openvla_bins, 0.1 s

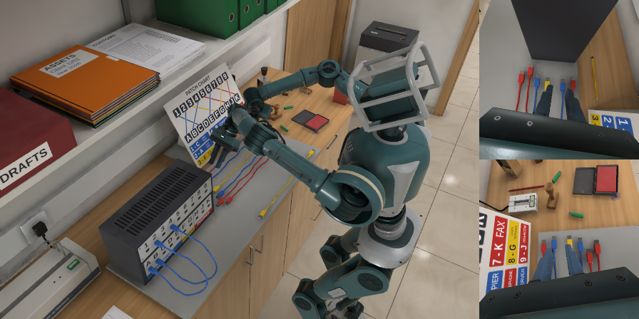R 93 -174 1755, 22 31 93, 91 27 -30, 25. L -92 13 1543, -41 89 18, -74 -45 50, 25. Base. Camera 1150, 0 -75 -66

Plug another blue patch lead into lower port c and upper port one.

122 134 137 128 136 135 57 123 133 139 126 119 121 57 128 128 128
